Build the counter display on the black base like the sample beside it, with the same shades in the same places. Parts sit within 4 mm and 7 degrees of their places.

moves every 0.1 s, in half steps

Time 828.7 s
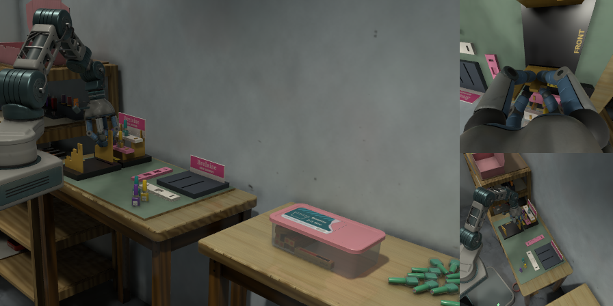C516 R393626719519597484494517598009t500486656i514500657m500514657r487500657e365519675

R503508499502498501500
R503510499e496506503
R500512500500500500500
R497512501
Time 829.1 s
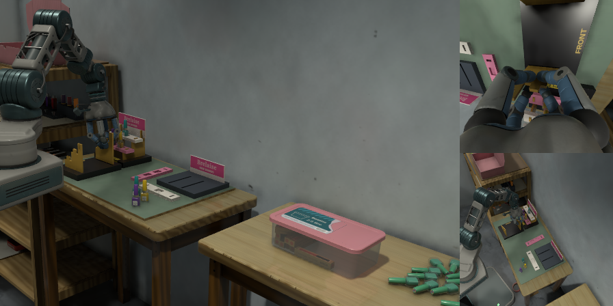C516 R394628719519597485493517598009t500486656i514500657m500514657r487500657e364520676

R500512500
R500510500
R498512499
R500512500
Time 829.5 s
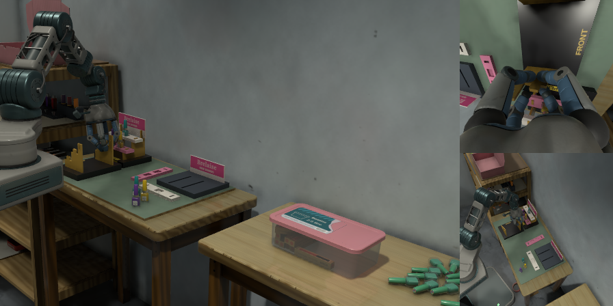C516 R393631719519597485493517598009t500486656i514500657m500514657r487500657e364521677

R500512500
R500508500
R500506500
hold
